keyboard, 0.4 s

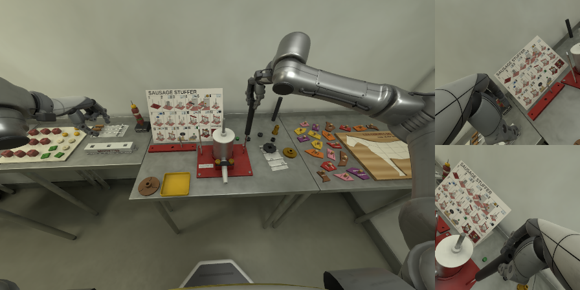R 145 317 535, 1 100 2, -31 -1 95, 16, tips 16 33 134, 25 66 135, 6 66 135, -12 47 60. L -403 325 401, 4 98 17, -20 18 -96, 26, tips 14 -22 134, 17 -80 135, 6 -47 80, -11 -43 71. Base. Head -3 46. Camera 638, 0 72 69, 100 0 0

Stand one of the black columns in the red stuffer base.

R> f49 e1 x15
